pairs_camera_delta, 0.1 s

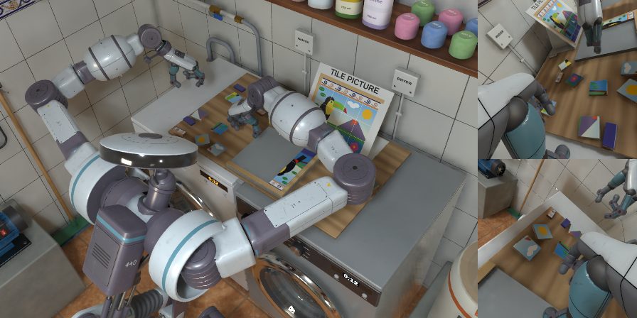R 26 -106 1773, 21 66 72, -77 -34 54, 43, tips 22 15 149, 22 101 150, 9 54 93. L -204 -300 1907, 8 67 73, -100 2 9, 37, tips 23 -18 142, 23 -98 144, 8 -54 93. Base. Camera 1314, -8 -68 -73

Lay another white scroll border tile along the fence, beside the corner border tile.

R: position x=-65 y=-11 z=+19 rotation rx=+2.0 ry=-0.9 rz=-0.7 grip=+1 thumb thumb_x=+0 thumb_y=+0 thumb_z=+0 index index_x=+0 index_y=+0 index_z=+0 middle middle_x=+0 middle_y=+0 middle_z=+0 | L: position x=+0 y=+0 z=+0 rotation rx=+0.0 ry=+0.0 rz=+0.0 grip=-1 thumb thumb_x=+0 thumb_y=-1 thumb_z=+0 index index_x=+0 index_y=+0 index_z=+0 middle middle_x=+0 middle_y=+0 middle_z=-1 | base forward=+0 left=+0 turn_left=+0.0
